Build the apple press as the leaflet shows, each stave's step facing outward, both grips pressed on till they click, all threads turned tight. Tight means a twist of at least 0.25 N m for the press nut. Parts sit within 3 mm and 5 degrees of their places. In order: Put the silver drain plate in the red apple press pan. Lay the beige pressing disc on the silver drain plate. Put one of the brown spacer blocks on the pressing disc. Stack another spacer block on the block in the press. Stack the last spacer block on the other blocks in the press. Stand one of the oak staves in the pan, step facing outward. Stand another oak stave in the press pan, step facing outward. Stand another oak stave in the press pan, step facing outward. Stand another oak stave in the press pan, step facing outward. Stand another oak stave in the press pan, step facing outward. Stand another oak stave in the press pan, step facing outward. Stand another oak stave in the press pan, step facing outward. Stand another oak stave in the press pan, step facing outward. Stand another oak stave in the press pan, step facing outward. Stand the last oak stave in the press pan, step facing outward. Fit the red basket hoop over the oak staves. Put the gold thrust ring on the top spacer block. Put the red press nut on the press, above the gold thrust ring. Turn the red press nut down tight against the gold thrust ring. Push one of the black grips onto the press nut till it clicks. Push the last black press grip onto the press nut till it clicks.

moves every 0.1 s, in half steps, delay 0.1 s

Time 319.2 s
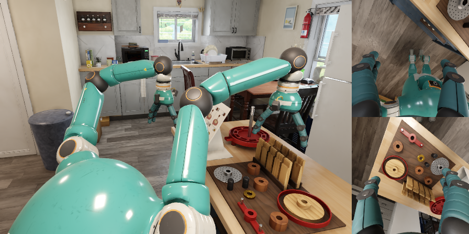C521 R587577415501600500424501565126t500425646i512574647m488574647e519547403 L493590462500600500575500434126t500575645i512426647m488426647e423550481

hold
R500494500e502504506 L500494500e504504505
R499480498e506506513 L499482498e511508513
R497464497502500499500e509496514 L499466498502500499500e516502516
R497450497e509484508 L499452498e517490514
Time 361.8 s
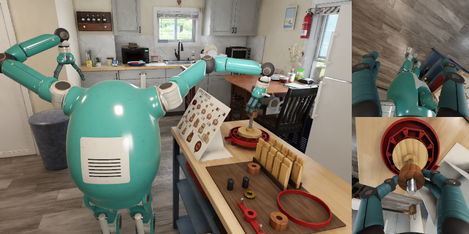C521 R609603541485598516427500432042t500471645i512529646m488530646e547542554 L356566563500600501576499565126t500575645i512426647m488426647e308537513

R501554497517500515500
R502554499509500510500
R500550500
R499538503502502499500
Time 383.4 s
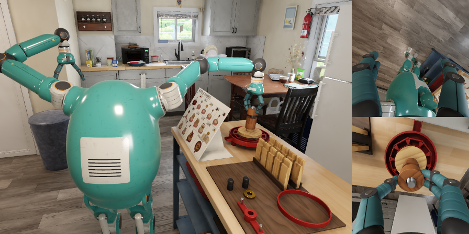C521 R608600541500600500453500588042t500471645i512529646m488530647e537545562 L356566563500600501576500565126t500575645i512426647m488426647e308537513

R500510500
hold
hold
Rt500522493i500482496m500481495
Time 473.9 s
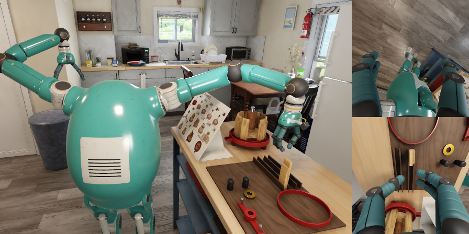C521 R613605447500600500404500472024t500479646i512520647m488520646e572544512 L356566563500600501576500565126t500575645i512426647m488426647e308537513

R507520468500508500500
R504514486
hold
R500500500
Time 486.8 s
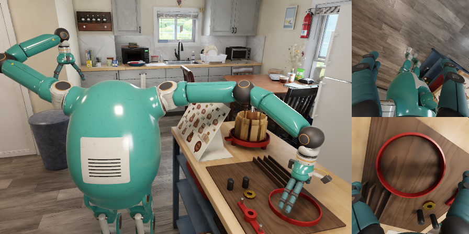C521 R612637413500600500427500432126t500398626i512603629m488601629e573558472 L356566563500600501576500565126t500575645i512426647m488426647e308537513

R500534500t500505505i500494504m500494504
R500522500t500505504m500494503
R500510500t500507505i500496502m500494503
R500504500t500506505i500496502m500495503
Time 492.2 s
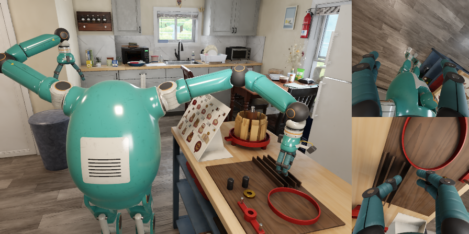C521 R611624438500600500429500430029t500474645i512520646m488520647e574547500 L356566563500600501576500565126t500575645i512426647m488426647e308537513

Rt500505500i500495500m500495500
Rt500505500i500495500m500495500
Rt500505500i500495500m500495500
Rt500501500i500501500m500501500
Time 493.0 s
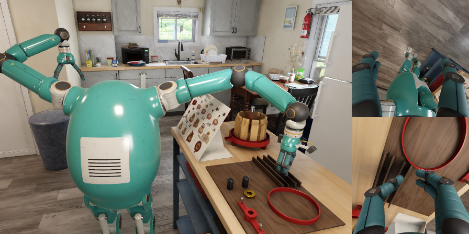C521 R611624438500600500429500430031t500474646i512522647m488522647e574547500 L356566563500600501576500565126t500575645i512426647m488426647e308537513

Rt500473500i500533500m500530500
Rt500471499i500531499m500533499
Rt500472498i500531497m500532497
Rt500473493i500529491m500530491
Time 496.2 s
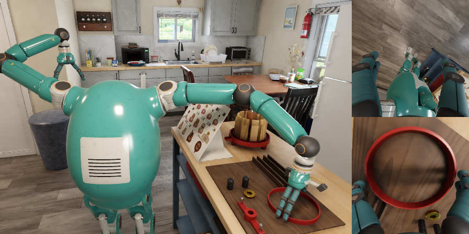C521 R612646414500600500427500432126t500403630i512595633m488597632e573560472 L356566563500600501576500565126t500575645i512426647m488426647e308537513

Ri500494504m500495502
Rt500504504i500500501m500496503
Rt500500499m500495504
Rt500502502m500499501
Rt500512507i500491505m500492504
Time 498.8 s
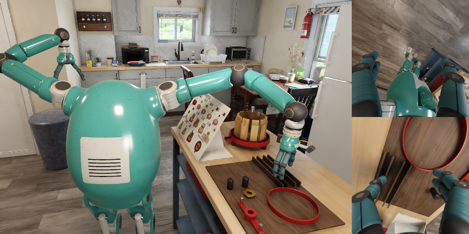C521 R611624438501600499429500429096t500441646i512553646m488554647e574546501 L356566563500600501576500565126t500575645i512426647m488426647e308537513

Rt500504500i500494500m500495500
Rt500504500i500494500m500495500
Rt500504500i500494500m500495500
Rt500505500i500494500m500495500
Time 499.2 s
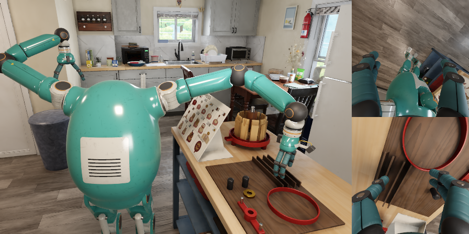C521 R611624438501600499429500429085t500445646i512546646m488549646e574546501 L356566563500600501576500565126t500575645i512426647m488426647e308537513

Rt500505500i500495500m500495500
Rt500505500i500495500m500495500
Rt500505500i500495500m500495500
Rt500504500i500495500m500495500
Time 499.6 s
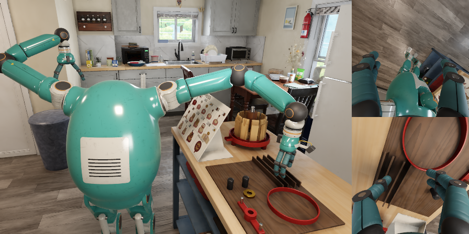C521 R611624438501600499429500429074t500451646i512540646m488543646e574546501 L356566563500600501576500565126t500575645i512426647m488426647e308537513

Rt500504500i500495500m500495500
Rt500504500i500495500m500495500
Rt500505500i500495500m500495500
Rt500505500i500495500m500495500
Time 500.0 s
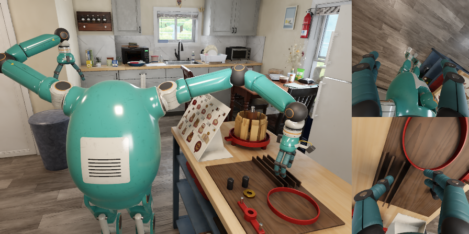C521 R611624438501600499429500429063t500456646i512534646m488537646e574546501 L356566563500600501576500565126t500575645i512426647m488426647e308537513

Rt500505500i500496500m500495500
Rt500505500i500495500m500495500
Rt500505500i500496500m500495500
Rt500505500i500496500m500495500
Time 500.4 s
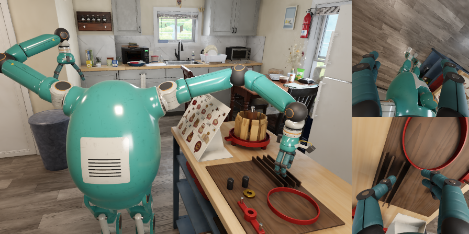C521 R611624438501600499429500429052t500462646i512529646m488532647e574546501 L356566563500600501576500565126t500575645i512426647m488426647e308537513

Rt500505500i500496500m500495500
Rt500505500i500496500m500495500
Rt500505500i500496500m500495500
Rt500505500i500496500m500495500
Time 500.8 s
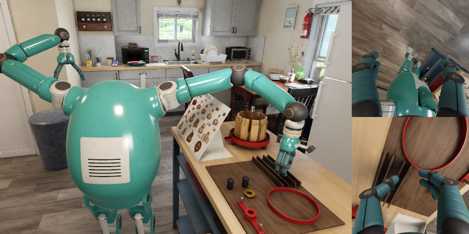C521 R611624438501600499429500429041t500468646i512524646m488526647e574546501 L356566563500600501576500565126t500575645i512426647m488426647e308537513

Rt500505500i500496500m500495500
Rt500505500i500496500m500495500
Rt500505500i500496500m500495500
Rt500505500i500496500m500495500
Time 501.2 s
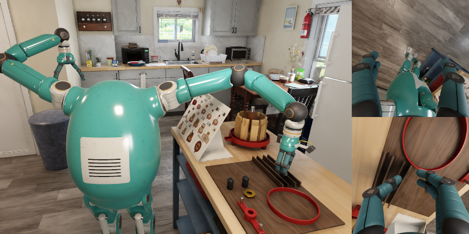C521 R611624438501600499429500429030t500474646i512520646m488520647e574546501 L356566563500600501576500565126t500575645i512426647m488426647e308537513

Rt500505500i500496500m500495500
Rt500505500i500496500m500495500
Rt500505500i500496500m500495500
Rt500505500i500496500m500495500
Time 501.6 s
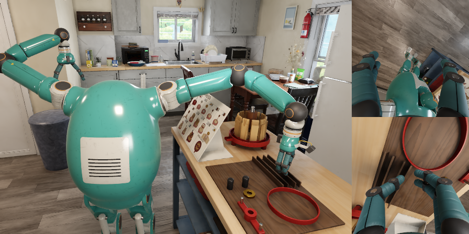C521 R611624438501600499429500429019t500480646i512515646m488515647e574546501 L356566563500600501576500565126t500575645i512426647m488426647e308537513

Rt500505500i500496500m500495500
Rt500505500i500496500m500495500
Rt500505500i500496500m500495500
Rt500505500i500496500m500495500
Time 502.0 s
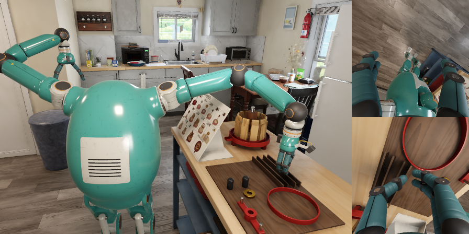C521 R611624438501600499429500429007t500486646i512511646m488509647e574546501 L356566563500600501576500565126t500575645i512426647m488426647e308537513

Rt500495500i500507500m500509500
Rt500487500i500512500m500514500
Rt500478500i500519500m500520500
Rt500475500i500524501m500523501
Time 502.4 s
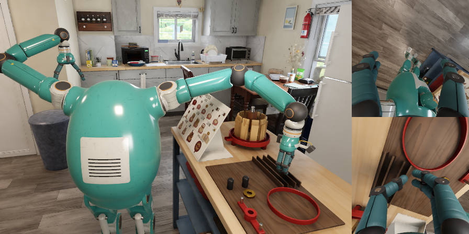C521 R611624438501600499429500429013t500483646i512514646m488513647e574546501 L356566563500600501576500565126t500575645i512426647m488426647e308537513

Rt500478501i500528501m500527501
Rt500473500i500526502m500533500
Rt500470499i500532499m500532499
Rt500469498i500532498m500532498
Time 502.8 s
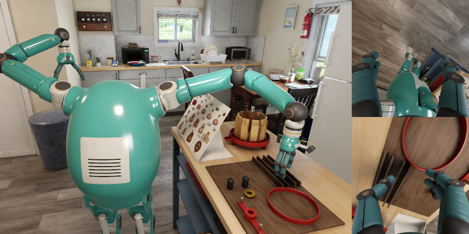C521 R611624438501600499429500429073t500454647i512544648m488543648e574546501 L356566563500600501576500565126t500575645i512426647m488426647e308537513

Rt500473494i500532492m500530493
Rt500476489i500524489m500526488
Rt500475483i500524487m500524486
Rt500480485i500521486m500521486
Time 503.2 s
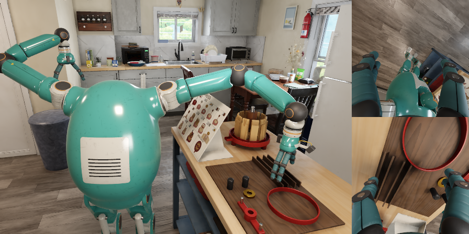C521 R611624438501600499429500429126t500418641i512581642m488581642e574546501 L356566563500600501576500565126t500575645i512426647m488426647e308537513

Ri500515490
R501498497t500494495
R501492485
R502488468t500499499
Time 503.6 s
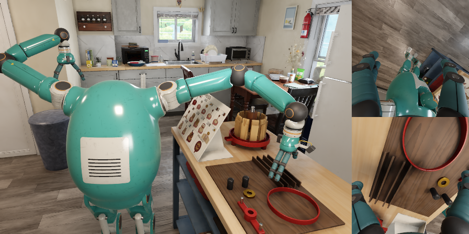C521 R611624438501600499429500429126t500399627i512602629m488601629e574546500 L356566563500600501576500565126t500575645i512426647m488426647e308537513

R502496447500502500500
R501506439
R501508451502502499500
R501508464
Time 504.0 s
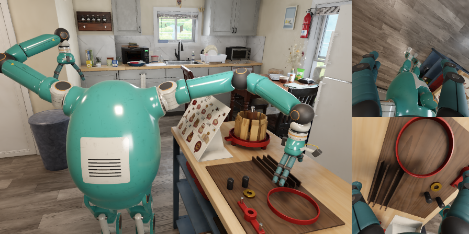C521 R611623428500600499428500430126t500398626i512602629m488601629e575549491 L356566563500600501576500565126t500575645i512426647m488426647e308537513

R502514453500502500500
R503522442
R501530449
R501528470
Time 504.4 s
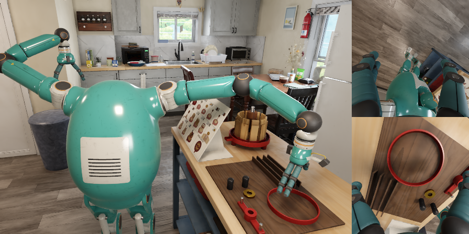C521 R612626418500600500428500431126t500398626i512602629m488601629e574553480 L356566563500600500576500565126t500575645i512426647m488426647e308537513

R501514489500500500500
hold
hold
hold
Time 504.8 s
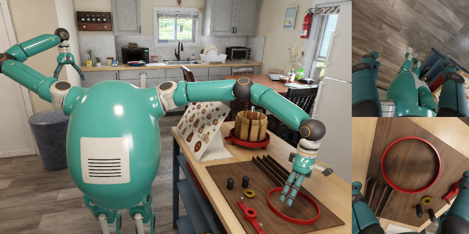C521 R612630414500600500428500431126t500398626i512602629m488601629e574555475 L356566563500600500576500565126t500575645i512426647m488426647e308537513

hold
R498518501
R497540503
R496556501
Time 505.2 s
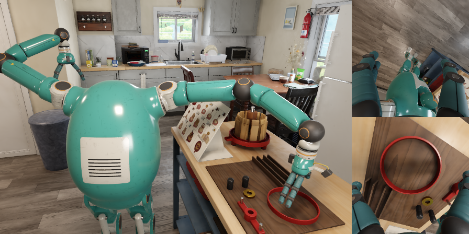C521 R611633414500600500428500431126t500398626i512602629m488601629e574556475 L356566563500600501576500565126t500575645i512426647m488426647e308537513

R498562501t500504503i500495503m500495503
R499552503t500505504i500494503m500494503
R501536502t500505504m500494503
R500516500t500505504i500495503m500494503
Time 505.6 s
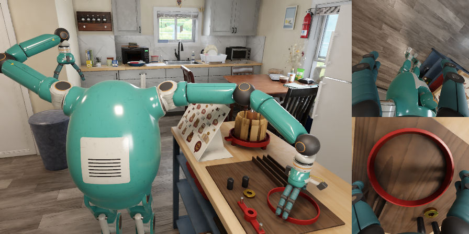C521 R611644414500600500428500431126t500401629i512597632m488595633e574560473 L356566563500600501576500565126t500575645i512426647m488426647e308537513

Rt500505505i500495504m500494504
R500500500t500505504i500495503m500494504
Rt500505504m500500501
Rt500502501i500502498m500499500
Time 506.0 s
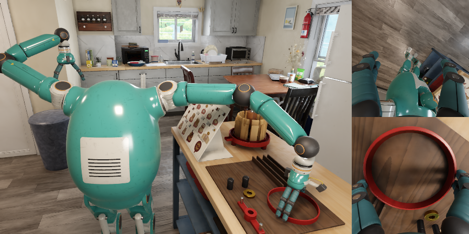C521 R611645414500600500428500431126t500407633i512592635m488591635e574560473 L356566563500600501576500565126t500575645i512426647m488426647e308537513

Rt500511507i500496503m500491505
Rt500521511i500486508m500481509
Rt500529512i500478511m500475511
R499500498m500475511
R499486496t500530512i500477510m500473512
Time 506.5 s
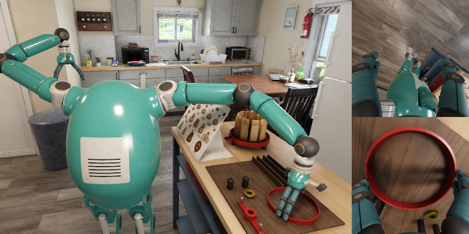C521 R611645414500600500428500431126t500410636i512591636m488590636e574560473 L356566563500600501576500565126t500575645i512426647m488426647e308537513

R500470494t500529512
R501454496
R499444498
R499444504
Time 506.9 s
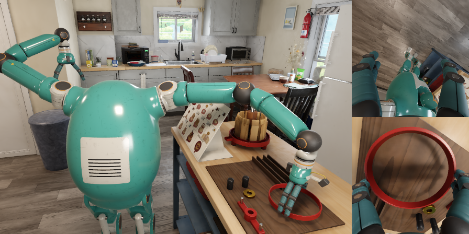C521 R611638413500600500428500431126t500409636i512590636m488590637e574558473 L356566563500600501576500565126t500575645i512426647m488426647e308537513

R500450513
R501458529
R500462546
R499460570500498500500
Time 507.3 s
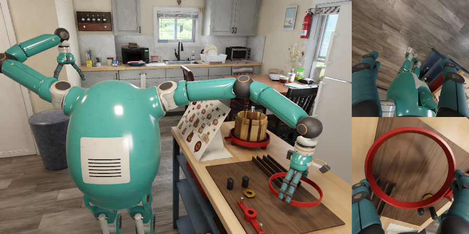C521 R611628418500600500428500431126t500409636i512590636m488590637e574554479 L356566563500600501576500565126t500575645i512426647m488426647e308537513

R497456589500496500500
R497454597
R497456597501498502500
R497458597501496502500
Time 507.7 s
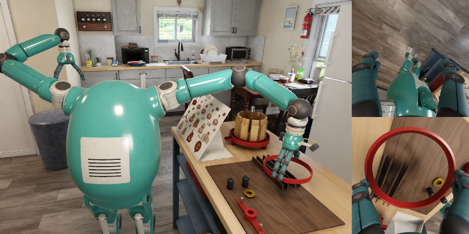C521 R611619437501600500429500430126t500409636i512590636m488590637e575547498 L356566563500600501576500565126t500575645i512426647m488426647e308537514

R498458599
R498458599501498502500
R497458597501496502500t500528512i500477510m500473511
R497458597
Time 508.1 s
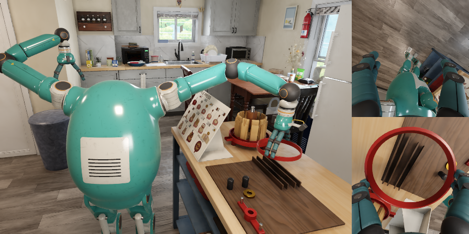C521 R610610459500600500430500428126t500409636i512590636m488590637e570541518 L356566563500600501576500565126t500575645i512426647m488426647e308537514

R500456599500498500500
R500458599500496500500
R498458599
R497458597503496501500
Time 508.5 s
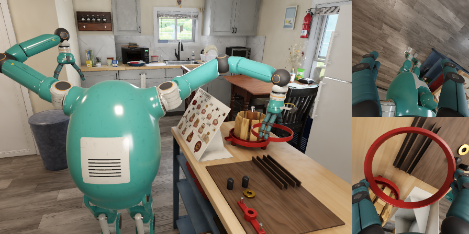C521 R610601481500600499432500426126t500409635i512590636m488589637e561538534 L356566563500600501576500565126t500575645i512426647m488426647e308537514

R497458597
R497458597500498500500
R498458599500496500500
R499462601e462502539
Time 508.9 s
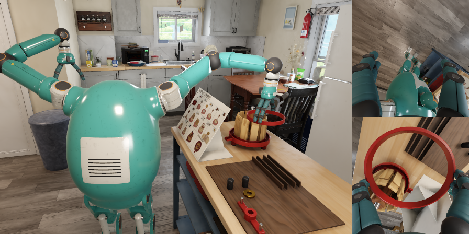C521 R609592502500600500434500425126t500409635i512589637m488589637e551536546 L356566563500600501576500565126t500575645i512426647m488426647e308537514

R497470602
R499486601500496500500
R498498593
R498506566
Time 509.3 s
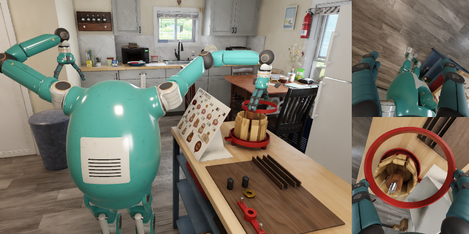C521 R609587524500600499436500423126t500409635i512589637m488589637e543537555 L356566563500600501576500565126t500575645i512426647m488426647e308537513

R499512542503498501500
R499520538
R500528546500498500500
R499536542
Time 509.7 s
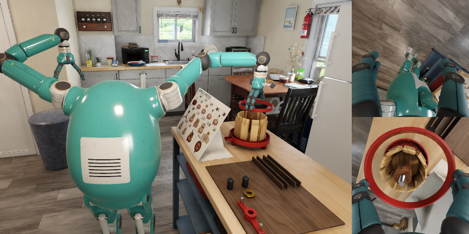C521 R608591535499600500436500423126t500409635i512589637m488589637e539539559 L356566563500600501576500565126t500575645i512426647m488426647e308537513

R498542532
R499540515
R499536504
R502520499
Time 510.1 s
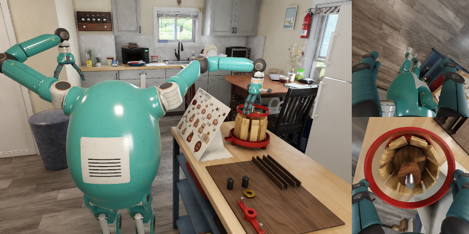C521 R608600541499600500437499423126t500409635i512589637m488589637e537544562 L356566563500600501576500565126t500575645i512426647m488426647e308537513

R500506500
hold
hold
hold
hold
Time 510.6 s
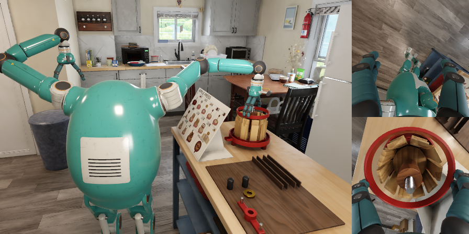C521 R608602541500600500437500423126t500409635i512589637m488589637e537545562 L356566563500600501576500565126t500575645i512426647m488426647e308537513

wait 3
R497504503
R497512503
R497516503
R499516503
R500518500
